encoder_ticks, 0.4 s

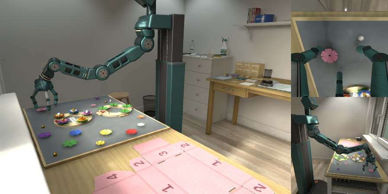R joints -4 56 56 -16 -75 -156, 702 17 40, 0 0 -100, -94 34 0, 101, tips 0 -58 152, 51 29 152, -51 30 152. Torso joints 538. Base. Camera 660 1282 416, -40 -87 -28, -91 42 0
2000,2680,2682,1867,1200,268,101,0,-58,152,51,29,152,-51,30,152,538,0,0,2048

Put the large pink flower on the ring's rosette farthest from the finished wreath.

2000,2749,2557,1885,1261,249,78,0,-48,152,39,23,152,-41,24,152,538,0,0,2048
